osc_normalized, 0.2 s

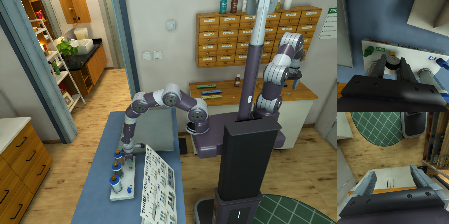R 296 -420 426, 0 0 -100, 0 100 0, 94. L 135 638 89, 0 10 -99, -100 1 0, 38. Base. Camera -752 416 1111, 81 -5 -59, -11 -99 -6

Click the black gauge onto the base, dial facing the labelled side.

[0.000, 0.000, 0.000, 0.000, 0.000, 0.000, -1.00, -0.002, -0.003, -0.025, 0.000, 0.000, 0.000, 1.00, 0.000, 0.000, 0.000]
